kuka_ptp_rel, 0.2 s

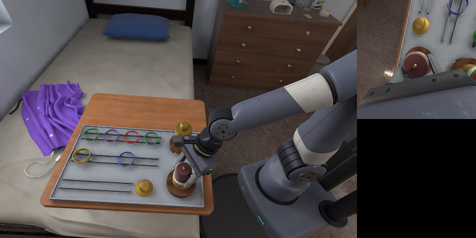R joints 20 8 115 18 35 139, 425 -86 80, 42 4 -91, 14 -99 2, 59. Torso joints 383. Base. Camera 566 165 644, -27 -62 -74, -94 33 7

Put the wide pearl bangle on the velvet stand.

PTP_REL {A1 0.27, A2 0.02, A3 0.01, A4 0.39, A5 0.00, A6 -0.98}
GRIP(75.1)
